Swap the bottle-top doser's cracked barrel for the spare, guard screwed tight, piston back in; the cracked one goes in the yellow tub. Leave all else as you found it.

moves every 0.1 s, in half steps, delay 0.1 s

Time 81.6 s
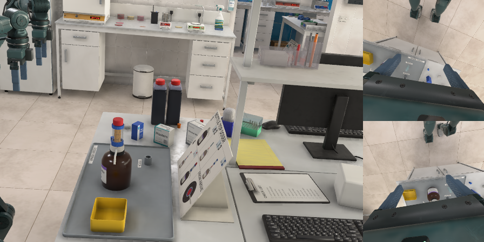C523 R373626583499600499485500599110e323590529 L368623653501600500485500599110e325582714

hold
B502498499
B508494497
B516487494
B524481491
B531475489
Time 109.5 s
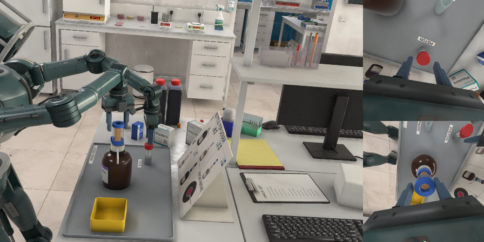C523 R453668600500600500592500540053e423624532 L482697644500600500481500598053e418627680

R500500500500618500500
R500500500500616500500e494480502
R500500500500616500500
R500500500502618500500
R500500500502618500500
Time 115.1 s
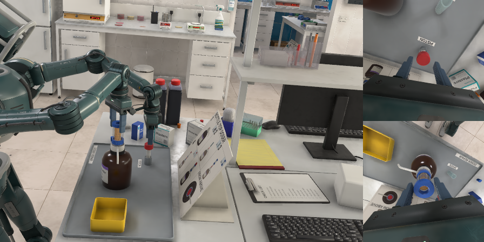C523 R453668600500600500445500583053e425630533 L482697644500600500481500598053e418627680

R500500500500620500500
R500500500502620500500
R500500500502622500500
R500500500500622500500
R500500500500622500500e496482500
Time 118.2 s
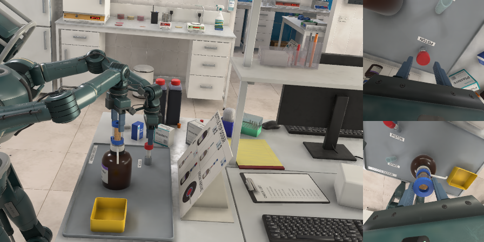C523 R453667600501600500574500433044e423622533 L482697644500600500481500598053e418627680

R498500498498378500500
R498500498498378500500e502508498
R498500498498376500500
R498502498498376500500
R498502498498376500500
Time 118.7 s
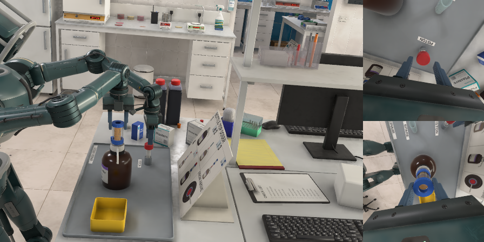C523 R454667600500600501593499537044e424625532 L482697644500600500481500598053e418627680

R498502498498376500500
R496502498498378500500
R496502498498378500500
R498502498498378500500
R498502498496376500500
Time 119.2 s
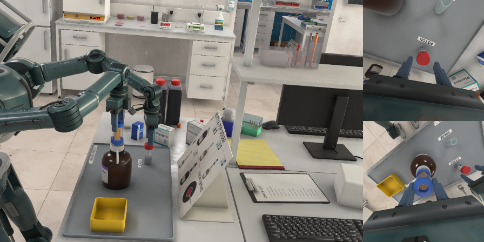C523 R453667600500600501507499600044e424629533 L482697644500600500481500598053e418627680

R498502498496376500500
R498502498498378500500
R498502496498386500500
R498500498498426500500
R498498498
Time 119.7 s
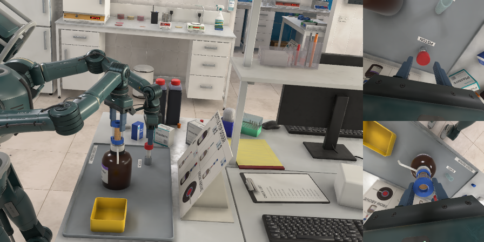C523 R453667600500600501422499563044e425631533 L481697644500600500481500598053e418627680

R498498498498496500500
hold
hold
hold
R500478500
R500456500e492460508
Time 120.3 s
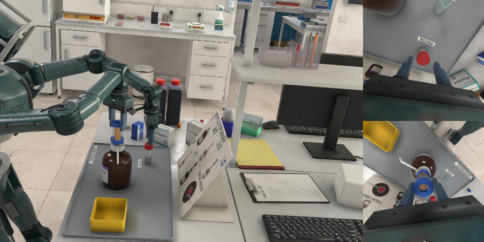C523 R453667600500600500419500559044e425631533 L482697644500600500481500598053e418627680

R500438500e486442508
R498432502e486448512
R498430502
R502436496e486458514
R516450480500510500500e484458500
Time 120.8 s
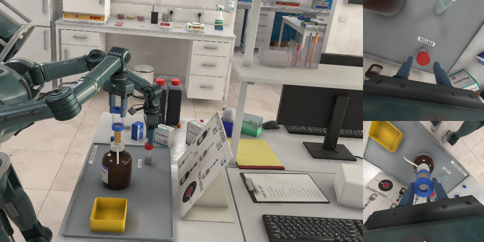C523 R453651600500600500419500559044e422619536 L481697644500600500481500598053e418627680

R531464461500520500500e488472490
R541484447500524500500
R547500437500524500500
R556508429500524500500
R562512421500524500500
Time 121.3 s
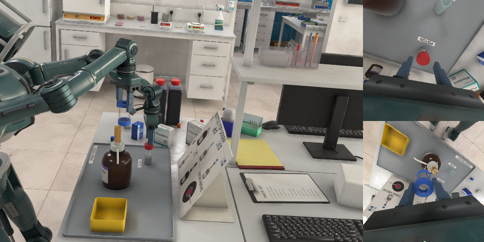C523 R463644588499600500432499573044e420614532 L482697644500600500481500598053e418627680

R564520417500524500500
R564530417500524498500
R560548425500524498500
R553566435498524500500
R541584449498524500500
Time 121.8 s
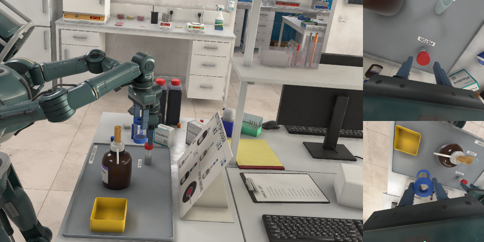C523 R478651569500600501448499585044e421619526 L481697644500600500481500598053e418627680

R529594463500522500500
R519602476500522498500
R510606486500524500500
R504608494500524500500
R502608500500524500500
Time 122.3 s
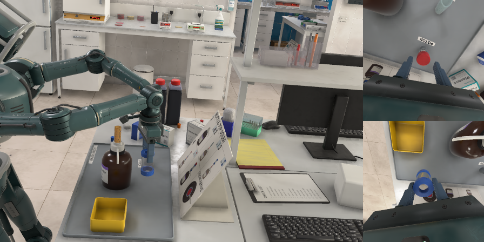C523 R485676559499600500468500595044e422631520 L481697644500600500481500598053e418627680

R500604502500524500500
R500596500502524500500
R500582500500524498500
R500564500500524498500
R500544502500522500500
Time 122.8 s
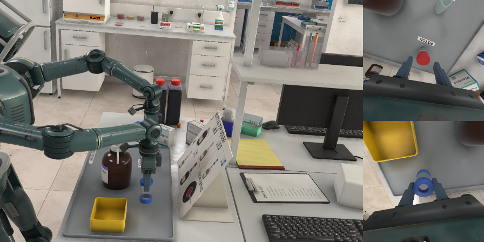C523 R485705559500600500492500600044e423646518 L482697644500600500481500598053e418627680

R500528500500522500500
R500520500500524500500
R500516500500522500500
R500510500500514500500
hold
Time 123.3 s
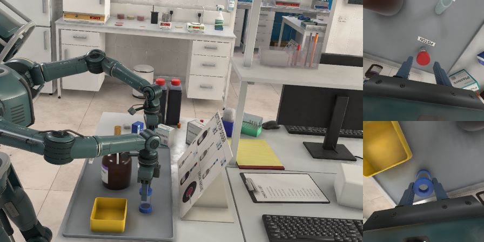C523 R485712559500600500511500599044e423648519 L481697644500600500481500598053e418627680

hold
R500502500500500500513 L500500500500500500488
hold
hold
R500494500
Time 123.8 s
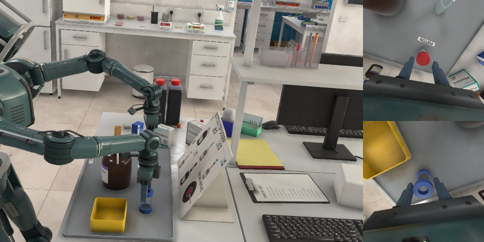C523 R485712559500600500514500599057e423648519 L481697644500600500481500598041e418627680

R500470500
R500442500502498500500
R498422500502490500500
R498412502500480500500
R496402506498476500500
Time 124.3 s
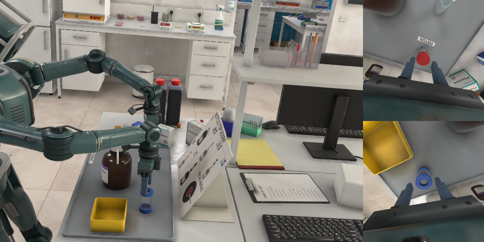C523 R485701559500600501511499599057e423643518 L481697644500600500481500598041e418627680

R490394514500476500500 L498500500
R481392526500476500500 L484492500
R471402537500476502500 L466484499
R459416551500476500500 L450488501
R449430565500476500500 L440496501
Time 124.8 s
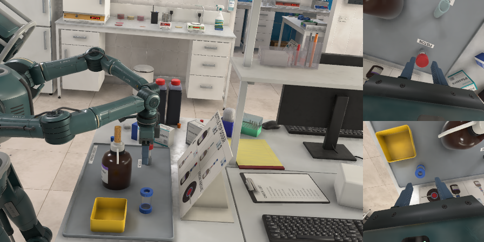C523 R482674564500600501488499599057e422631520 L478696643500600500481500598041e416624683

R440450577500476500500 L430502499
R436470585500476500500 L424504498
R434488587500476500500 L422508498e471478535
R434498585500476502500 L424514500e473480531
R440502575500476502500 L436524499
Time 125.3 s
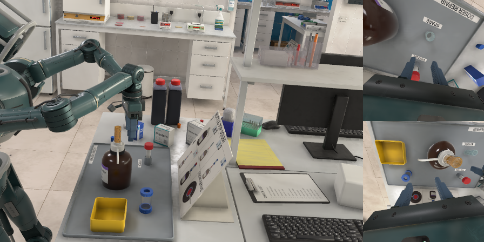C523 R466662585500600500466500594057e422625526 L459696643501600500481500598041e409618694

R451504563500476500500 L452532499
R465504547500476500500 L470534499
R477502532500478500500 L486526500e504520506
R488502516500486500500 L496514500
L500506500
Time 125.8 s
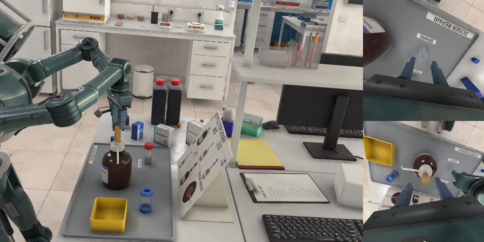C523 R454663600500600500446500584057e423624533 L448703643500600500481500598041e406619698

hold
hold
hold
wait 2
L500498500
hold
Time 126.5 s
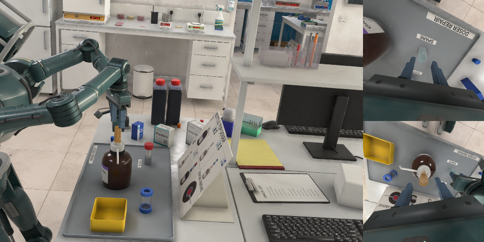C523 R453663600500600500445500583057e423624534 L448704643500600500481500598041e407620698

hold
hold
R502510502500500500484e498496498 L496506494
R504520502e500504498 L492512490
R504530502e502512496 L494516492
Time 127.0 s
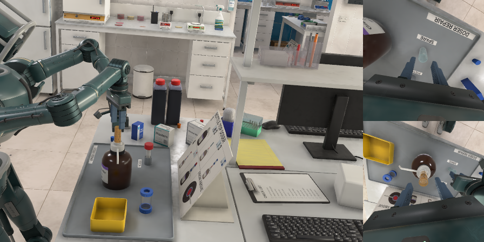C523 R454665601500600500445500583048e423624534 L447705642500600500481500598041e407620698

R502534500 L498520498
R500530500 L500526500
R500522500 L500532502
R500510500 L502528500
L500522500e506520500
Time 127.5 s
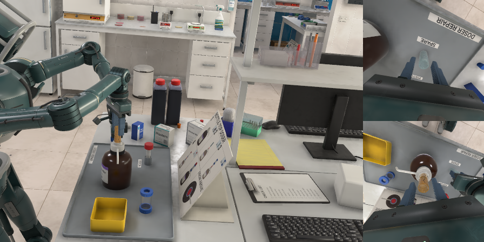C523 R454671601500600500445500583041e424627533 L447711642500600500481500598041e408623697

R500500500 L500512500
hold
hold
hold
R500500500500500500480 L500500500500500500480
hold
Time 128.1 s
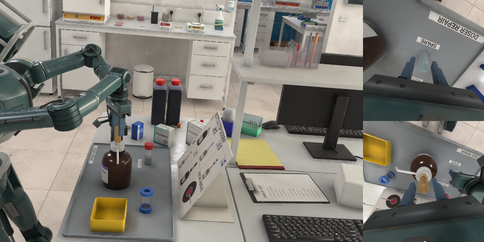C523 R454671601500600500445500583041e424627533 L447713642500600500481500598041e409625697

hold
hold
hold
hold
R500490500500500500496 L500492500500500500496
R500470500 L500480500
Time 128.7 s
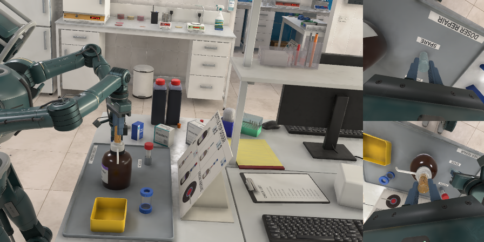C523 R454671601500600500445500583024e424627533 L447713642500600500481500598024e409625697

R500460492500502500500 L500464500
R501464474500508500500 L498450500
R503476458502514500500 L500436498
R503490448500516500500 L500430498
R503500438500516502500 L502420498
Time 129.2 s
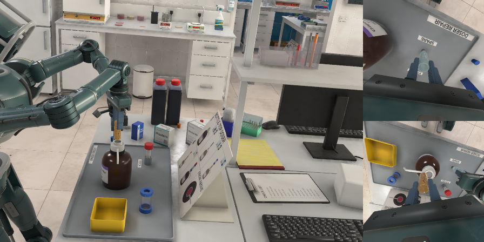C523 R454663593500600500452500588024e422624527 L447699641501600500481500598024e406620699

R506502428500516502500 L502406496e482458498
R506502414500514500500 L502398490e484454490
R506504398500514500500 L502396480e488458482
R506508390500516500500 L507404464500500502500e499462468
R506510390498516500500 L509414446
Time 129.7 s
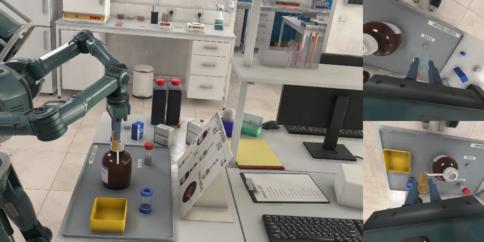C523 R456664572500600501464499593024e418626512 L447675638500600500481500598024e402611698

R506520396498514500500 L512432428
R506540402500514502500 L514456412
R506564418500514500500 L516478402
R505584438500514500500 L516492396e530492407
R505594460500516500500 L514502404
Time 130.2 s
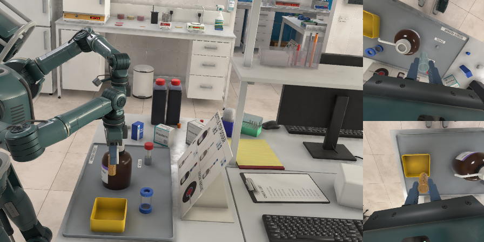C523 R457675546500600501477499597024e408633493 L451662616499600500481500598024e408604680

R502592478500516500500 L514508418
R500580492498514500500e492524490 L511514440
R500564498500514500500 L507522466
R500542500500512500500 L502520486
R500518502
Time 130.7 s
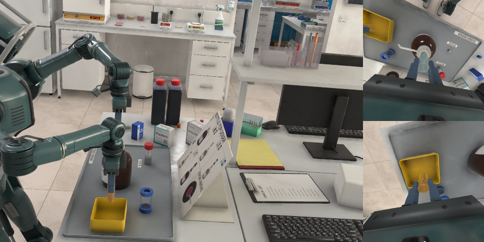C523 R457697542499600500491499600024e405641489 L453665600499600500481500598024e413607663

hold
R500498500
hold
hold
R500520500
R502542500
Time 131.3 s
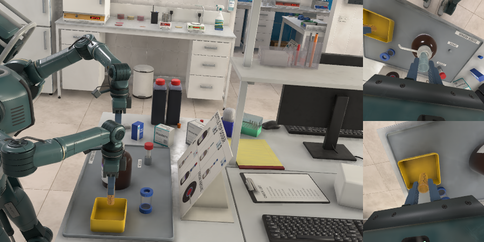C523 R457699542500600500492500600024e405643489 L454666600499600500481500598024e413607662

R502558500
R500556500
R500546500500500498500
R500532502
R500520500
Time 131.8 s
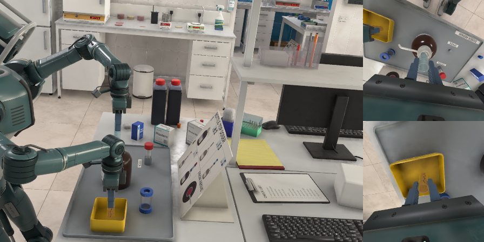C523 R458711542500600500492500600024e406647489 L454666600499600500481500598024e413607662

R500512500
hold
hold
R500502500500500500533
L502502502
L504504506
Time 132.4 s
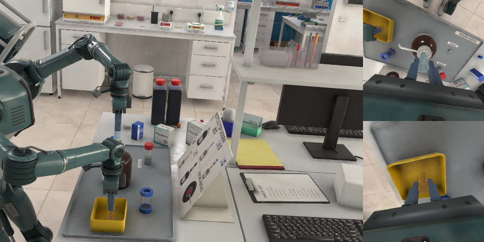C523 R458714542500600500492500600031e406649489 L454666600499600500481500598024e413607663

L502506506e500494502
L500508502e500494500
L500508500e502498500
L500510500e502502500
R500500500 L500510500e502504500
